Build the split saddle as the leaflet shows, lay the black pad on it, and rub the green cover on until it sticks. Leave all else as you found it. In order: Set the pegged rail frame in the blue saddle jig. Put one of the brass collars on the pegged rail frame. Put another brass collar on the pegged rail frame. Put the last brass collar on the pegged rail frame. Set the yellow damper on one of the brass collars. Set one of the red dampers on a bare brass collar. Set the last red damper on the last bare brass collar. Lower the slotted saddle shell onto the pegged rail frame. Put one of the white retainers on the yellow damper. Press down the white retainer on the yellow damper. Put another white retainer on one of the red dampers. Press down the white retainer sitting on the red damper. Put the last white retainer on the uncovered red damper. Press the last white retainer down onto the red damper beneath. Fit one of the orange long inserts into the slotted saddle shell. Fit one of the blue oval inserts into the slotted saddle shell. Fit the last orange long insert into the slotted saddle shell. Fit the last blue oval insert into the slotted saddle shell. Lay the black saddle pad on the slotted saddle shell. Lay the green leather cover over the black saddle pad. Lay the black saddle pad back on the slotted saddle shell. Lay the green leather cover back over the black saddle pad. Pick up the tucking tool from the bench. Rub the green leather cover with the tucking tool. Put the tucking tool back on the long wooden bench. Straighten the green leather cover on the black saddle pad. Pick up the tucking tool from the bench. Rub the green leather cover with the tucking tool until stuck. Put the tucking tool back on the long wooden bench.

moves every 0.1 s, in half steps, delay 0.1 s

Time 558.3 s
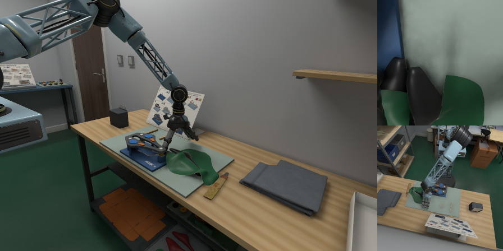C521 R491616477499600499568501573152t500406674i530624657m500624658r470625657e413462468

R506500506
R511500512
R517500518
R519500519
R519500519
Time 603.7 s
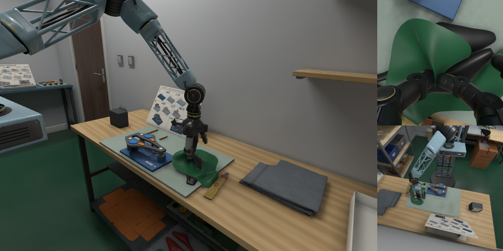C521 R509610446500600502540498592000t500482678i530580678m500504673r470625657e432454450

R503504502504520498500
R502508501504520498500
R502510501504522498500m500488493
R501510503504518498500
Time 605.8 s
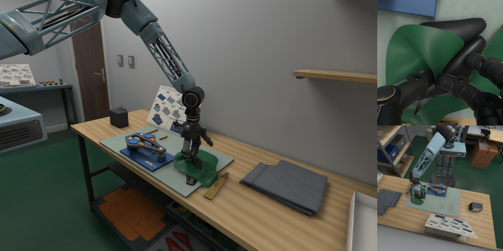C521 R510613447504600505559494581000t500482678i530542680m500504672r470625657e432456451

hold
hold
R502500501485500505500
R502502504471500508500
R502504508465500504500
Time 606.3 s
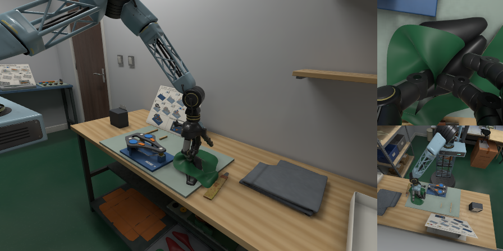C521 R510612447501600499559500581000t500482678i530539678m500504672r470625657e428461458

R501502506464502501500
R501498506471502498500m500488493
R500502507476502497500e459554550
R498504503483502496500
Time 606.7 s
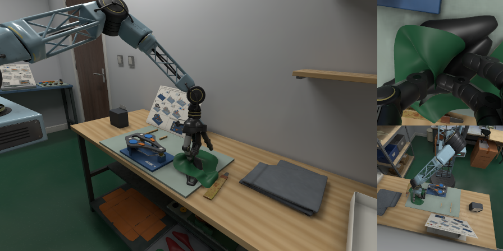C521 R510613448500597476560519578000t500481678i530539678m500504672r470625657e419474471

R499506502489502498500
R500504500
hold
hold
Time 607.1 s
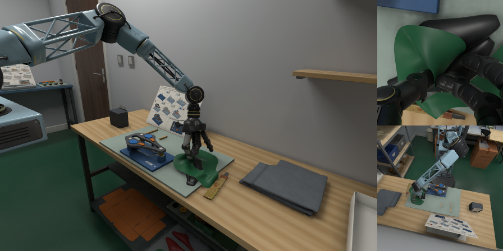C521 R510613449501596471561523576000t500481678i530538678m500504672r470625657e417477473

Ri500503500
Ri500511500
hold
hold
Ri500508501
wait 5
R494504494
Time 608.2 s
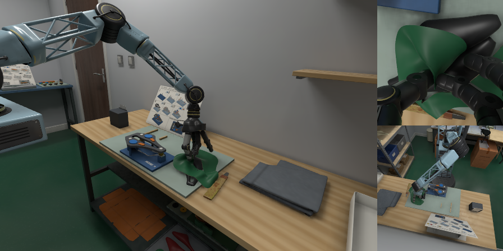C521 R510613448501595470561523576000t500481678i530541677m500504672r470625657e417477473

R490502489
R492502490
hold
hold
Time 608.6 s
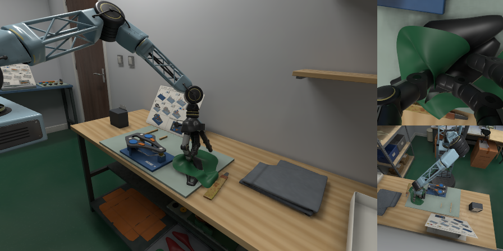C521 R509613447502596471561522576000t500481678i530546677m500504672r470625657e417475473

hold
Ri500512501
hold
hold
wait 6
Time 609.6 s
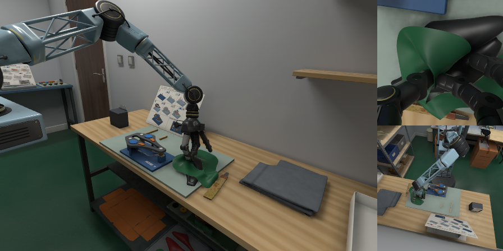C521 R509613447501596471561522576000t500481678i530548677m500504672r470625657e417475473

R494504494
R490502489
R492502490
Rm500488493
hold
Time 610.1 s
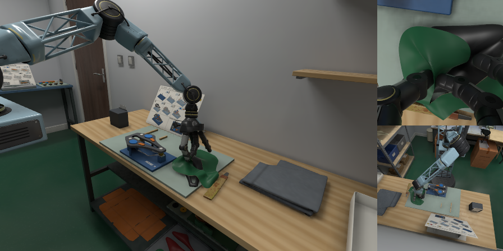C521 R507612445502596471561522576000t500481678i530555678m500504672r470625657e416474473

hold
R498502503488500497500
R495498508477502492500e449554546
R493496512473504490500e438568553
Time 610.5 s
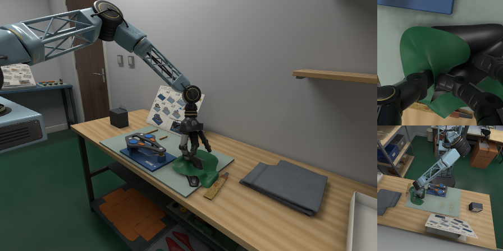C521 R507611446504593464562526574000t500481678i530555678m500504672r470625657e411478477

R493496512471504489500
R493498512471506489500
R493498512474506488500
R496500507484502492500
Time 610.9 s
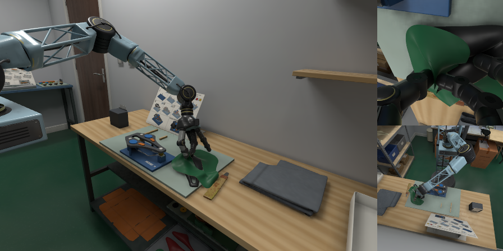C521 R506609448510585448568533566000t500481678i530554678m500504672r470625657e400491485

R497502501492500497500
hold
hold
R502502497505498503500
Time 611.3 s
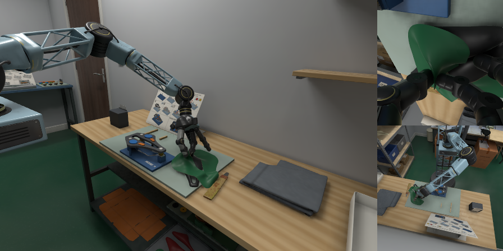C521 R505609449511583446568534565000t500481678i530555678m500504672r470625657e398493486

R500500496511496505500
R500496493517494504500
R500494496521492504500
R500492493526488507500
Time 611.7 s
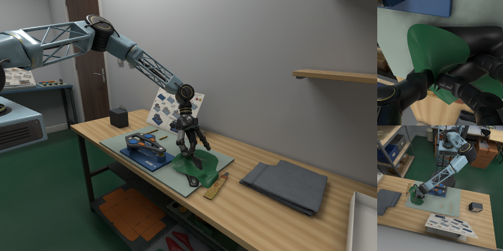C521 R505609448510589456564528572000t500481678i530558678m500504672r470625657e402482482

R501492491529484507500
R499494490525484506500
R497496493520484506500
R499500494517484506500e536446454
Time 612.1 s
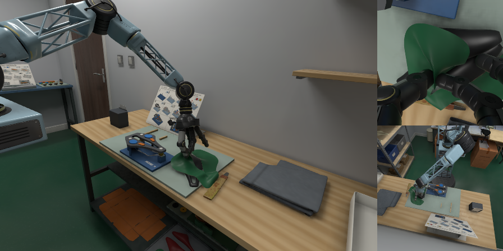C521 R505608447510596474554517583000t500481678i530558678m500504672r470625657e410466472

R500498493517482506500
R500498493517482506500
R500500493515482507500
R500502493514480509500
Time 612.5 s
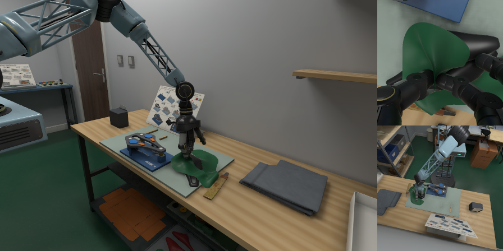C521 R505608445509599486541509591000t500481678i530558678m500504672r470625657e419456461

R500502493512480510500
R499504490513476513500e550478447
R499508490513474513500m500488493e551482445
R500510493512476510500e544488452
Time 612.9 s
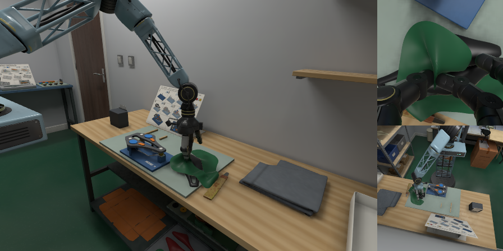C521 R505609444502600496524504597000t500481678i530558678m500504672r470625657e429451450

R500512493508480505500
R499514497506484502500
R498514499504488500500
hold
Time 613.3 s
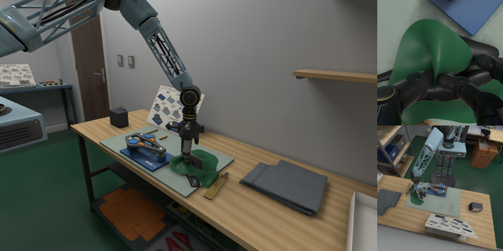C521 R505612443500600501511499599000t500481678i530558678m500504672r470625657e435450445

hold
hold
Ri500503500
Ri500505500
hold
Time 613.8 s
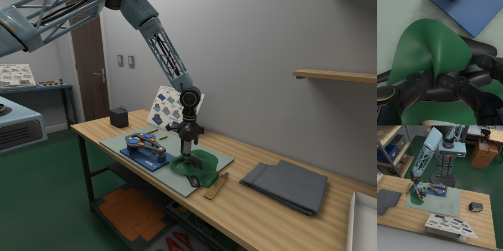C521 R505612443500600501511499599000t500481678i530559678m500504672r470625657e435450444

hold
hold
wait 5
R498502499486498491500e474508531
R497504501475498484500e446518563
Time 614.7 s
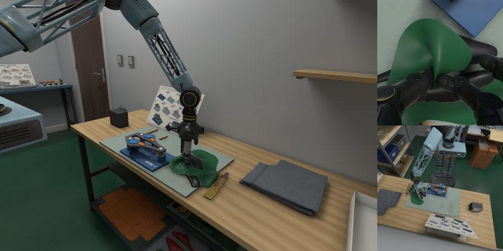C521 R505612443501600500511500599000t500481678i530562678m500504672r470625657e433451446

R494502510470500481500e426526583
R494498510469500478500e419534586
R491496506475502479500m500488493
R488494504480502483500
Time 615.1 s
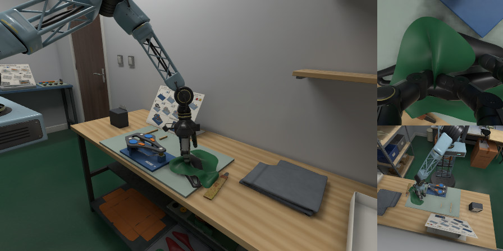C521 R504612444514597480512519598000t500481678i530563678m500504672r470625657e419456462

R490502501484502488500
R493506503486502491500
R496506500490500494500
hold
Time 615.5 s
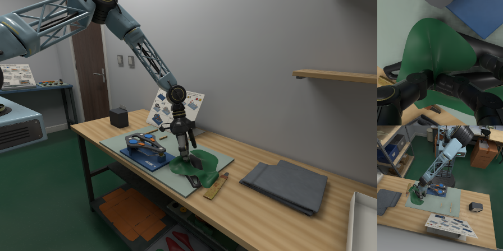C521 R503611444521594472516525595000t500481678i530563677m500503672r470625657e410461469

hold
hold
Ri500507501
hold
Ri500507500
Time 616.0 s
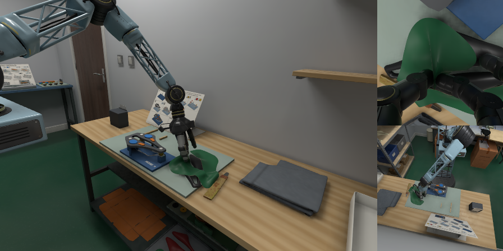C521 R503611444522593471516525595000t500481678i530564678m500503672r470625657e410461469

Ri500508500
hold
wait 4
R497508493
R495506485
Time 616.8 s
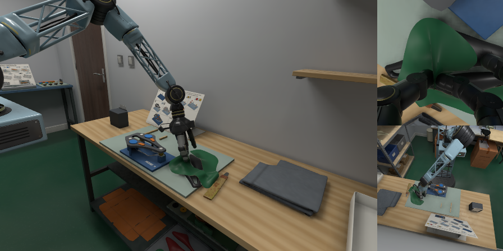C521 R502611444522593472515525595000t500481678i530566678m500504672r470625657e410460469

hold
R497508493
hold
hold
Ri500504501
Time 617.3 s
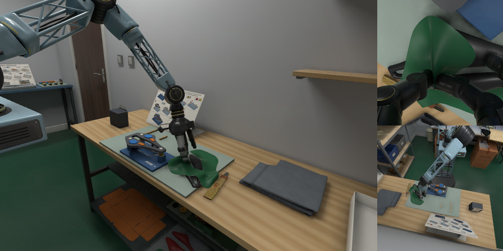C521 R502611442522593472516525595000t500481678i530571678m500503672r470625657e410459469

hold
Ri500504501
Ri500505500
Ri500506500
hold
Ri500506500
Ri500506500
Ri500507500
hold
Ri500508499
hold
R498510499
R496508491i500508499
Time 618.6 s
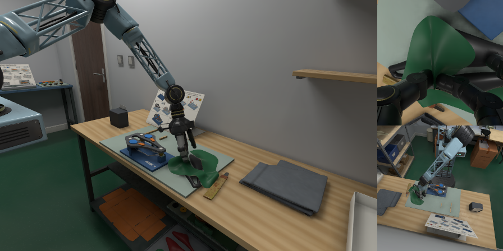C521 R502610442522593472515525596000t500481678i530573679m500503672r470625657e410459468

R495506485
R496506488i500507499
Ri500505500
hold
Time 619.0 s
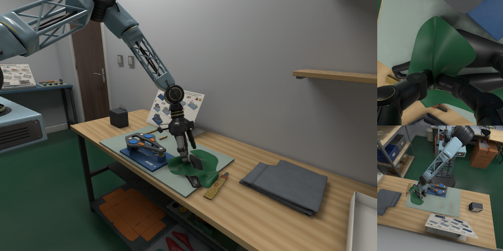C521 R502610440522593472516525596000t500481678i530580678m500503672r470625657e411458467

R498508499
R498508499494500501500
R498506499496500502500
R500502500500498504500
R500498500503498507500
